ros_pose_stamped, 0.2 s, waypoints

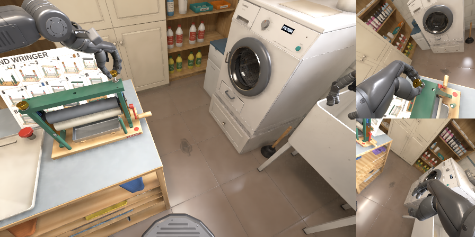R 336 -398 1162, 0 0 -100, 94 34 0, 33, tips 15 23 125, 24 70 126, 6 71 126, -10 40 66, -21 39 60. L 551 227 1110, -1 -1 -100, -91 41 0, 18, tips 14 -30 124, 24 -63 125, 5 -64 126, -10 -43 56, -22 -42 51. Base. Head 0 50. Camera 72 -1 1439, 64 0 -77, 0 -100 0
right_pose: {position: {x: 0.3358, y: -0.3975, z: 1.1617}, orientation: {x: -0.573, y: -0.820, z: 0.000, w: 0.001}}
right_gripper: {position: 0.0327}
right_thumb: {thumb_x: 0.0151, thumb_y: 0.0229, thumb_z: 0.1247}
right_index: {index_x: 0.0241, index_y: 0.0704, index_z: 0.1256}
right_middle: {middle_x: 0.0063, middle_y: 0.0708, middle_z: 0.1257}
right_ring: {ring_x: -0.0101, ring_y: 0.0403, ring_z: 0.0662}
right_little: {little_x: -0.0212, little_y: 0.0390, little_z: 0.0596}
left_pose: {position: {x: 0.5513, y: 0.2266, z: 1.1103}, orientation: {x: 0.544, y: -0.839, z: 0.002, w: 0.005}}
left_gripper: {position: 0.0183}
left_thumb: {thumb_x: 0.0144, thumb_y: -0.0301, thumb_z: 0.1242}
left_index: {index_x: 0.0240, index_y: -0.0628, index_z: 0.1254}
left_middle: {middle_x: 0.0052, middle_y: -0.0639, middle_z: 0.1255}
left_ring: {ring_x: -0.0099, ring_y: -0.0431, ring_z: 0.0557}
left_little: {little_x: -0.0219, little_y: -0.0418, little_z: 0.0506}
base: {forward: 0.0000, left: 0.0000, turn_left: 0.000}
head: {pan: -0.001, tilt: 0.873}

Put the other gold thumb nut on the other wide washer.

right_pose: {position: {x: 0.3357, y: -0.3975, z: 1.1618}, orientation: {x: -0.573, y: -0.820, z: 0.000, w: 0.001}}
right_gripper: {position: 0.0331}
right_thumb: {thumb_x: 0.0152, thumb_y: 0.0229, thumb_z: 0.1247}
right_ring: {ring_x: -0.0102, ring_y: 0.0403, ring_z: 0.0659}
right_little: {little_x: -0.0214, little_y: 0.0394, little_z: 0.0591}
left_pose: {position: {x: 0.5507, y: 0.2269, z: 1.1076}, orientation: {x: 0.544, y: -0.839, z: 0.002, w: 0.004}}
left_gripper: {position: 0.0035}
left_thumb: {thumb_x: 0.0177, thumb_y: -0.0586, thumb_z: 0.1133}
left_index: {index_x: 0.0216, index_y: -0.0490, index_z: 0.1204}
left_middle: {middle_x: 0.0056, middle_y: -0.0504, middle_z: 0.1195}
left_ring: {ring_x: -0.0100, ring_y: -0.0425, ring_z: 0.0560}
left_little: {little_x: -0.0215, little_y: -0.0419, little_z: 0.0505}
